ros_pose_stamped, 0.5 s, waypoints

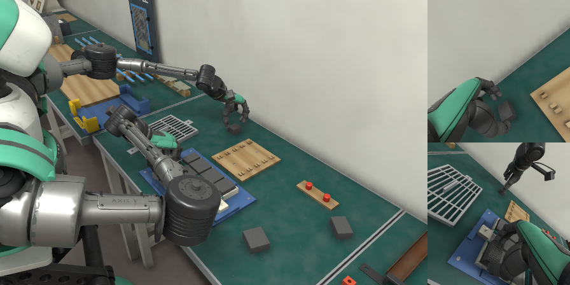R 377 100 60, 1 0 -100, 97 25 1, 45, tips 15 15 124, 23 75 125, 6 75 125, -10 43 55, -22 41 51. L 679 238 42, 2 0 -100, -98 -21 -2, 51, tips 15 -14 125, 24 -80 125, 6 -80 125, -10 -40 66, -22 -39 60. Base. Camera 215 -658 670, 32 75 -58, 92 -40 -2
right_pose: {position: {x: 0.3775, y: 0.0998, z: 0.0598}, orientation: {x: 0.610, y: 0.792, z: 0.004, w: 0.003}}
right_gripper: {position: 0.0446}
right_thumb: {thumb_x: 0.0152, thumb_y: 0.0155, thumb_z: 0.1244}
right_index: {index_x: 0.0234, index_y: 0.0750, index_z: 0.1251}
right_middle: {middle_x: 0.0063, middle_y: 0.0750, middle_z: 0.1252}
right_ring: {ring_x: -0.0101, ring_y: 0.0433, ring_z: 0.0554}
right_little: {little_x: -0.0217, little_y: 0.0415, little_z: 0.0507}
left_pose: {position: {x: 0.6786, y: 0.2378, z: 0.0418}, orientation: {x: -0.777, y: 0.630, z: -0.008, w: 0.005}}
left_gripper: {position: 0.0514}
left_thumb: {thumb_x: 0.0151, thumb_y: -0.0138, thumb_z: 0.1245}
left_index: {index_x: 0.0236, index_y: -0.0803, index_z: 0.1253}
left_middle: {middle_x: 0.0063, middle_y: -0.0801, middle_z: 0.1251}
left_ring: {ring_x: -0.0100, ring_y: -0.0404, ring_z: 0.0660}
left_little: {little_x: -0.0217, little_y: -0.0392, little_z: 0.0596}
base: {forward: 0.0000, left: 0.0000, turn_left: 0.000}

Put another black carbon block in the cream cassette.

right_pose: {position: {x: 0.3769, y: 0.0998, z: 0.0482}, orientation: {x: 0.610, y: 0.792, z: 0.005, w: 0.003}}
right_gripper: {position: 0.0297}
right_thumb: {thumb_x: 0.0161, thumb_y: 0.0275, thumb_z: 0.1231}
right_index: {index_x: 0.0227, index_y: 0.0686, index_z: 0.1241}
right_middle: {middle_x: 0.0061, middle_y: 0.0696, middle_z: 0.1233}
right_ring: {ring_x: -0.0102, ring_y: 0.0436, ring_z: 0.0552}
right_little: {little_x: -0.0213, little_y: 0.0414, little_z: 0.0507}
left_pose: {position: {x: 0.6783, y: 0.2373, z: 0.0299}, orientation: {x: -0.779, y: 0.626, z: -0.008, w: 0.005}}
left_gripper: {position: 0.0517}
left_thumb: {thumb_x: 0.0153, thumb_y: -0.0136, thumb_z: 0.1245}
left_index: {index_x: 0.0236, index_y: -0.0807, index_z: 0.1253}
left_middle: {middle_x: 0.0063, middle_y: -0.0802, middle_z: 0.1249}
left_ring: {ring_x: -0.0101, ring_y: -0.0406, ring_z: 0.0659}
left_little: {little_x: -0.0215, little_y: -0.0392, little_z: 0.0596}
